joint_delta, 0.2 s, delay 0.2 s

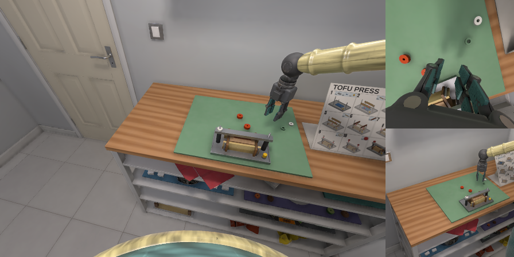R joints 129 43 34 97 -63 -63 -94, 774 -343 128, 0 0 -100, -79 -62 0, 37. Torso joints 649. Base. Camera 132 3 641, 72 3 -70, 5 -100 0

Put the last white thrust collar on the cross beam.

R447546516399478476197500 T498 B500500500
